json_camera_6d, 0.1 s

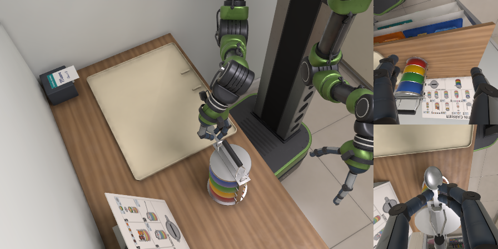R 86 32 1074, 9 55 83, 88 -43 19, 4, tips 0 -12 145, 12 10 146, -12 10 146. L 403 147 994, -38 56 74, 19 83 -53, 126, tips 0 75 145, 12 -74 147, -12 -74 147. Base. Camera 1139, -4 -53 -85
{"right": {"position": [0.086, 0.032, 1.074], "rotation": [-0.462, -0.714, 0.526, 0.882, -0.432, 0.189], "gripper": 0.004, "thumb": [0.000, -0.012, 0.145], "index": [0.012, 0.010, 0.146], "middle": [-0.012, 0.010, 0.146]}, "left": {"position": [0.403, 0.147, 0.994], "rotation": [0.906, 0.057, 0.419, 0.192, 0.827, -0.529], "gripper": 0.126, "thumb": [0.000, 0.075, 0.145], "index": [0.012, -0.074, 0.147], "middle": [-0.012, -0.074, 0.147]}, "base": [0.000, 0.000, 0.000]}

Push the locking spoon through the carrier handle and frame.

{"right": {"position": [0.086, 0.032, 1.074], "rotation": [-0.462, -0.713, 0.527, 0.882, -0.432, 0.189], "gripper": 0.000, "thumb": [0.000, -0.011, 0.144], "index": [0.012, 0.009, 0.146], "middle": [-0.012, 0.009, 0.146]}, "left": {"position": [0.402, 0.147, 0.994], "rotation": [0.906, 0.058, 0.419, 0.192, 0.826, -0.530], "gripper": 0.126, "thumb": [0.000, 0.075, 0.145], "index": [0.012, -0.074, 0.147], "middle": [-0.012, -0.074, 0.147]}, "base": [0.000, 0.000, 0.000]}
